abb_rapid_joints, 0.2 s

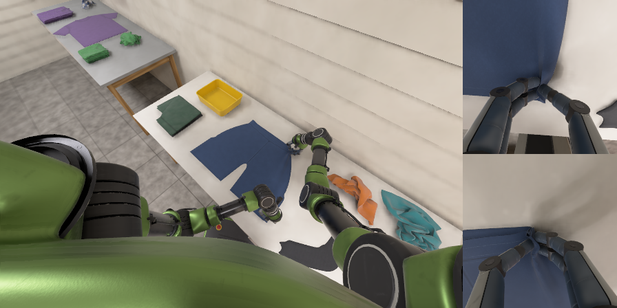R joints 10 28 58 39 -74 102, 654 -257 816, 0 0 -100, -50 -87 0, 0, tips 0 -17 143, 12 0 145, -12 1 145. L joints -58 -4 101 36 -77 116, 235 -140 818, 0 0 -100, -50 -87 0, 0, tips 0 6 145, 12 -8 146, -12 -8 146. Torso joints 677. Base. Camera 96 14 1665, 47 11 -88, 22 -97 0
T_ROB_R: MoveAbsJ [10.3,27.6,58.0,39.2,-73.8,102.3], vmax, fine, tool0;
T_ROB_R: g_MoveTo 0.0;
T_ROB_R: Set_thumb [0.0,-16.6,143.1];
T_ROB_R: Set_index [11.5,-0.1,144.7];
T_ROB_R: Set_middle [-11.5,1.0,145.2];
T_ROB_L: MoveAbsJ [-57.7,-4.4,100.5,35.5,-77.2,115.7], vmax, fine, tool0;
T_ROB_L: g_MoveTo 0.0;
T_ROB_L: Set_thumb [0.0,6.2,144.6];
T_ROB_L: Set_index [11.5,-8.0,146.0];
T_ROB_L: Set_middle [-11.5,-7.6,145.9];
Set_torso [677.4];
Set_base [0.0,0.0,0.0];

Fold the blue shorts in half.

T_ROB_R: MoveAbsJ [10.2,27.6,58.4,39.0,-74.5,102.7], vmax, fine, tool0;
T_ROB_R: Set_thumb [0.0,5.4,133.0];
T_ROB_R: Set_index [11.5,-17.2,135.2];
T_ROB_R: Set_middle [-11.5,-17.0,135.2];
T_ROB_L: MoveAbsJ [-57.8,-4.6,101.6,35.4,-77.9,116.5], vmax, fine, tool0;
T_ROB_L: Set_thumb [0.0,-18.7,128.8];
T_ROB_L: Set_index [11.5,12.2,135.8];
T_ROB_L: Set_middle [-11.5,11.8,135.9];
Set_base [-0.1,-0.1,0.0];
